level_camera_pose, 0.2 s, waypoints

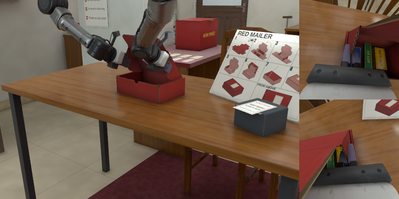R 67 272 1206, 55 60 58, 72 2 -70, 2. L -105 279 1353, 59 47 65, 74 -2 -67, 2. Base. Camera 1208, 0 32 95, 100 1 0
R517568551555560558572502430002 L474570588559547565574498433002 B500500500

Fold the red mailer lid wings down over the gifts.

R516569550557556560572501431018 L473571588561542567574499433000
